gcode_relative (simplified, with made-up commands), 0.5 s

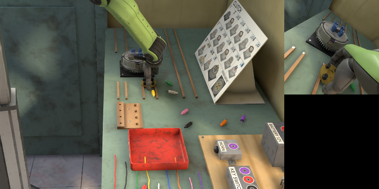R 39 -622 17, 0 0 -100, 96 -29 0, 54, tips 15 10 125, 24 79 125, 7 79 125, -10 42 57. Base. Camera -1280 -207 814, 82 -24 -53, -27 -96 3

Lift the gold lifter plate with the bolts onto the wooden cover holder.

G91 G1 X-0.7 Y-0.2 Z-0.6 A0.0 B0.0 C0.0 S70.8
M100 (thumb) -0.4 -15.5 0.1
M100 (index) 0.4 14.8 0.2
M100 (middle) 0.1 16.0 0.7
M100 (ring) 0.0 -1.0 2.1
